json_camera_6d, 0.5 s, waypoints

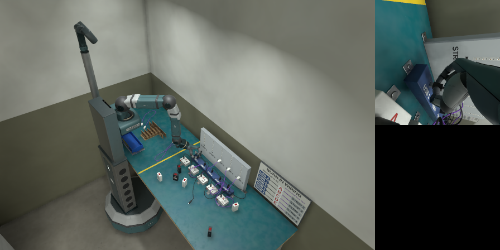R 86 264 2120, 38 92 8, 85 -38 36, 3, tips 16 34 106, 18 60 110, 6 45 63. Base. Camera 1617, 1 -76 -65
{"arm": {"position": [0.086, 0.264, 2.120], "rotation": [-0.361, 0.067, 0.930, 0.853, -0.379, 0.359], "gripper": 0.003, "thumb": [0.016, 0.034, 0.106], "index": [0.018, 0.060, 0.110], "middle": [0.006, 0.045, 0.063]}, "base": [0.000, 0.000, 0.000]}

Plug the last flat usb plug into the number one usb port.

{"arm": {"position": [0.085, 0.262, 2.123], "rotation": [-0.429, 0.213, 0.878, 0.795, -0.373, 0.478], "gripper": 0.000, "thumb": [0.020, 0.053, 0.094], "index": [0.023, 0.037, 0.094], "middle": [0.006, 0.046, 0.061]}, "base": [0.000, 0.000, 0.000]}
